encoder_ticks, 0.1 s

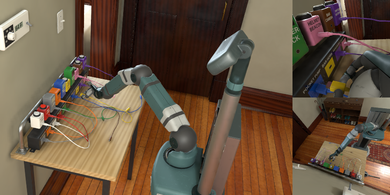R joints 39 59 79 -15 68, 679 -458 54, 78 9 -62, 5 -100 -8, 5, tips 18 32 107, 18 60 108, 6 45 63. Torso joints 614. Base. Camera 61 1162 1216, 12 -83 -55, -97 -22 11
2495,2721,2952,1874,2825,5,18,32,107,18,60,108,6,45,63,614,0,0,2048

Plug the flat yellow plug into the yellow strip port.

2499,2753,2905,1879,2816,0,18,42,101,20,50,102,6,45,63,614,0,0,2048
